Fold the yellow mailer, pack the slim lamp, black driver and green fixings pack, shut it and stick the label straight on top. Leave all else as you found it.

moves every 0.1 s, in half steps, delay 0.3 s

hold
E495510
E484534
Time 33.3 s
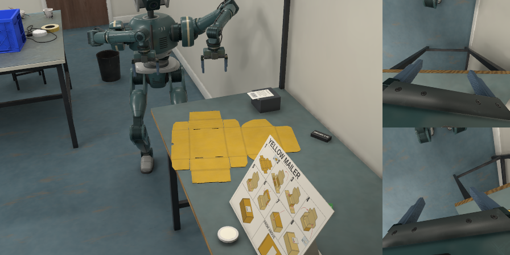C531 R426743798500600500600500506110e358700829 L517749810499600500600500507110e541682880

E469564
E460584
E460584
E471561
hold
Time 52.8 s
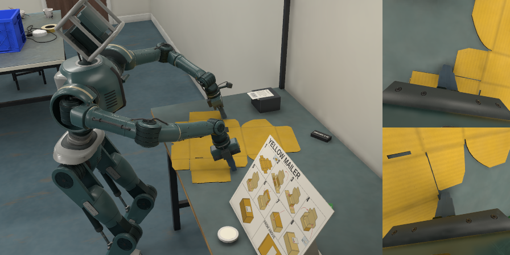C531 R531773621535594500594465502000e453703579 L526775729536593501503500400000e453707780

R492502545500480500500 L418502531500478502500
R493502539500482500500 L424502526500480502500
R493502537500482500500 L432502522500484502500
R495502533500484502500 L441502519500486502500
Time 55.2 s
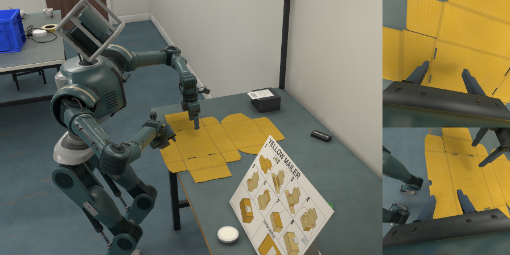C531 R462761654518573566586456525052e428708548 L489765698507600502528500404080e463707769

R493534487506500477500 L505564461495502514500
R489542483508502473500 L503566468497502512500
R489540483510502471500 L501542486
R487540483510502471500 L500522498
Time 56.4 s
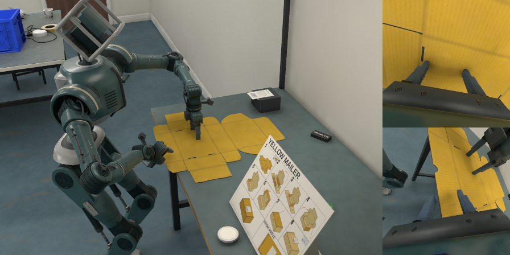C531 R462775650539558572569430519052e412723543 L489775692500600501526501404081e466713764

R529442506495502508500
R540450501487506517500
R550460496478510528500
R558472495471512537500
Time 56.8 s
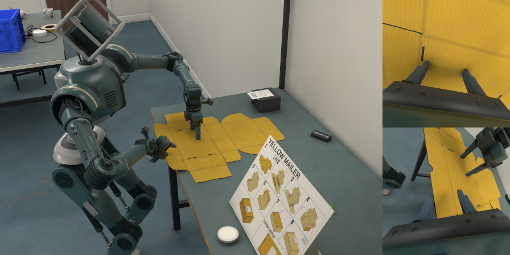C531 R465767650538559571570431519052e416717543 L490775692500600501527501404081e466713764

R560482497465512541500
R561492505463510543500
R561502511462510545500
R561514513460508546500
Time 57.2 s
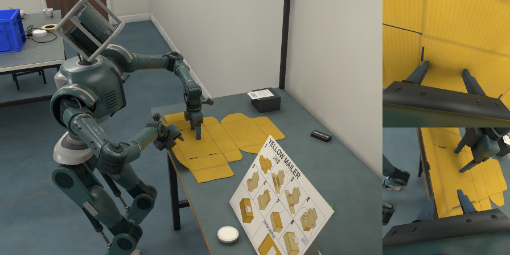C531 R474759650530574560582448523052e429705549 L490775692500600501527501404080e466713763

R559524513461504541500
R555534513474502528500
R549538512487502511488
R531530507496500502500
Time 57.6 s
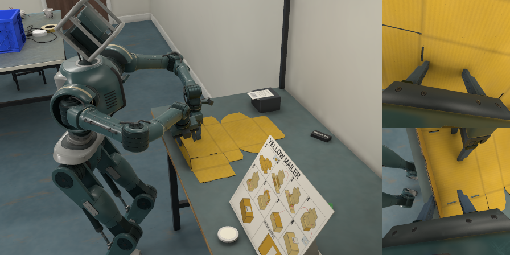C531 R485758652505593536595484526052e447697566 L490775692501600501527501404080e466713763

hold
hold
R506504499500502496486
R488494495
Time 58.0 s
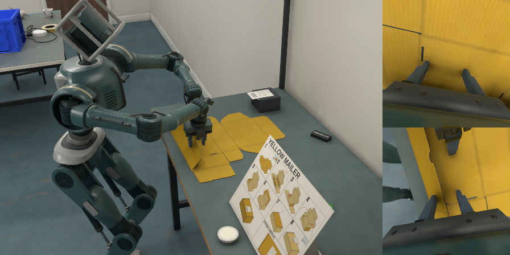C531 R493764654492597525596501527042e454699581 L490775692501600501527501404080e466713763

R469482489502500496481
R453478486509500489500e473478440
R445480485515500483500
R440494483504500496497
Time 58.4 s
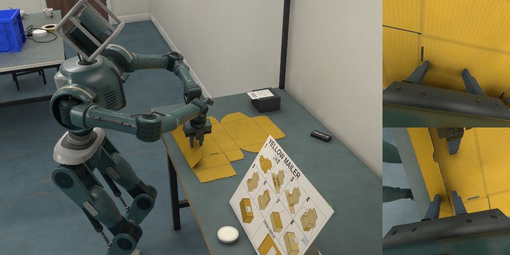C531 R492764654493597525596501526028e454698580 L490775692500600501527501404080e466713763

R445504485491500513486
R465506493489500515500
hold
R496504496
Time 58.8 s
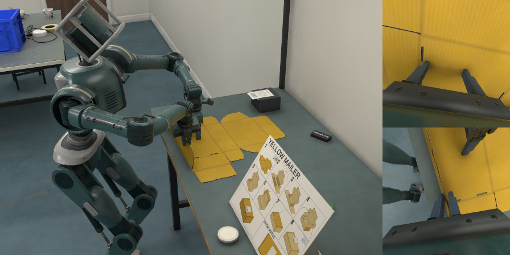C531 R481760650499596530596492526012e448694568 L490775692500600501527501404080e466713763

hold
hold
L499476508498500500468e497480510
L501438518496500498500
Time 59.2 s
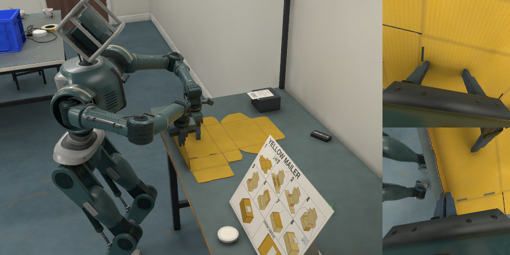C531 R477760650495596526596498527003e448694569 L490775692500600501526501404080e466713763

R498504496498502504500 L510426545482498496500
R498502498 L512444577467496495500
R500496498502502504500 L516458599459496495500
R500488496506502505500 L517462603457496494500
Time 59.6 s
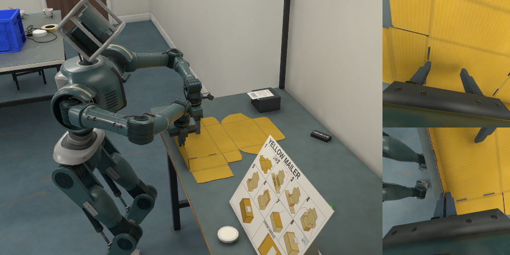C531 R477760650494596526596499527002e448693569 L490767695501600499526499404067e465709765

R503482494509500507500 L519464603459496493500
R504482496508500505500 L521470603459498493500
R504482496508502505500 L526492590457502496500
R504482496510502505500 L532518576453506494500
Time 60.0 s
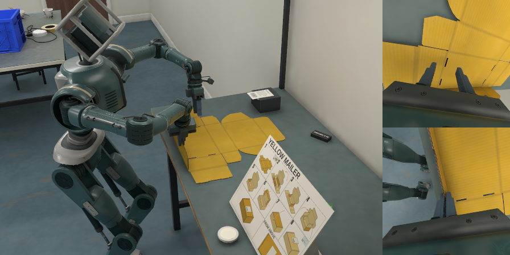C531 R477758649492596528596501527002e448694568 L493759714504595470529470409048e445703787

L541550557447512492500
R502496500 L544568544447514492500
R500500500500500502500 L530552524465510493500
R500500500 L513520507
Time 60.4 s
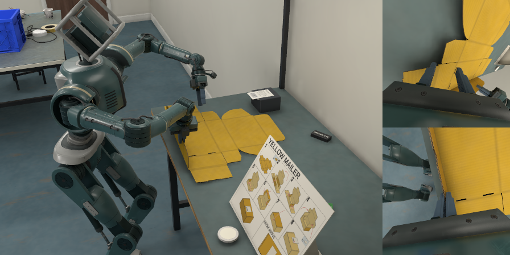C531 R477755648488593534596503527002e446694565 L499759732506580441526441423048e428699795

hold
hold
L500500500
hold
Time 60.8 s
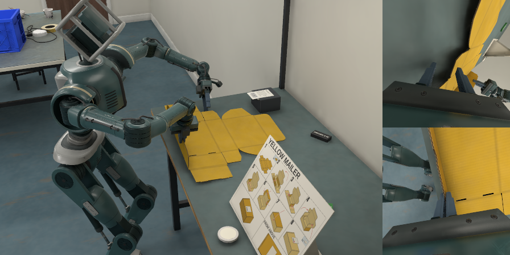C531 R478754648488593534596503527002e446694565 L504767736505566425520426436048e432704793

L503502484
L508508453
L513510437
L513506439
L509500459500500500488
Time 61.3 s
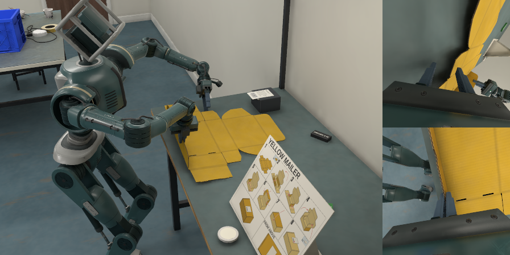C531 R478754648488593534596503527002e446694565 L504767735505566425520426436048e432704793

L503492484
L500484498498500500471
L502478500
L501476494
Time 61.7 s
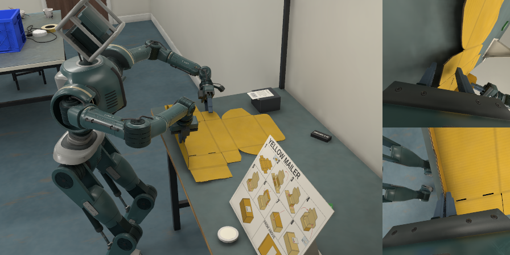C531 R478755648488593534596503527002e446694565 L507768724505566425520426436042e437707791

L503474492
R498504502 L503480490507508509500e519496490
R498508502498498498500 L503494490516520527500e557506467
R498514502494498497500 L503504488524528542500e586510445
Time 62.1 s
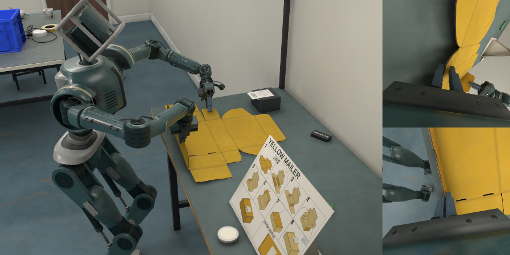C531 R478754648488593534596503526002e446694565 L507764723505566425520426436013e437706791

R498516504492498497500 L503508486526530548500
R496514504494496497500 L503508486526526550500
R496514504494496497500 L505510486528524552500
R496514504494496499500 L505512486530520552500
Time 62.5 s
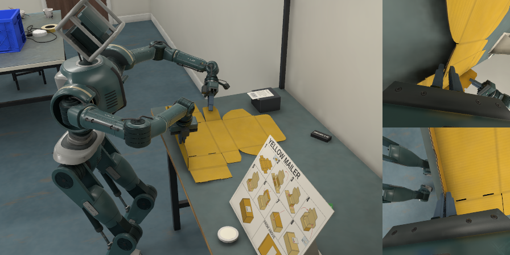C531 R478756648489594532597502526002e446694566 L507762721485572432523436427013e446707785

R496514504494498499500 L505512484532516549500
R496510504496498498500 L502508482540510543487
R496506502 L504504478549504532500
L504502480546502518500
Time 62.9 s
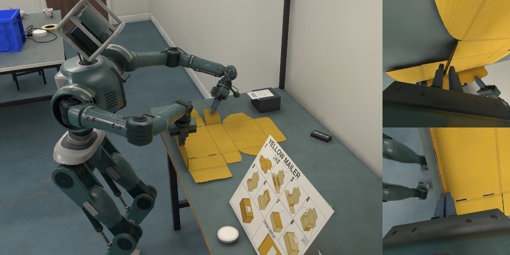C531 R477759649492596527596501526002e448694568 L508764718449572453527462412013e465709765

L500506496529500506500
L495506506515498491500
L489502507514498475500
L486496503515496465500
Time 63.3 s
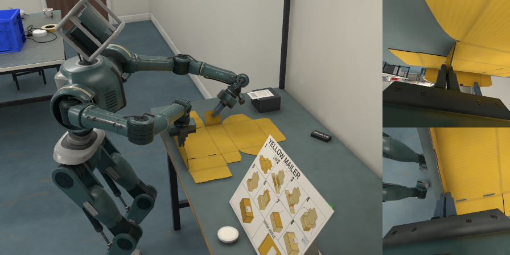C531 R477760650494597525596499526002e449694569 L510763713431568476528495404003e476709744

L482494503517496458500
L478492500518496452500
L476492498519496444500
L474492496519496440500
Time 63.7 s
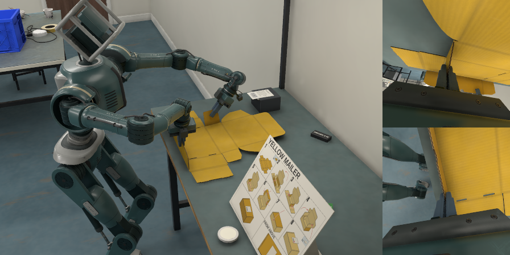C531 R477760650494596526596499528002e449694569 L507762713441579482528499404002e473705755

L471494494519498438500
L469498495521498440500e465474543
L469502493521498440500
L469506493519498440500
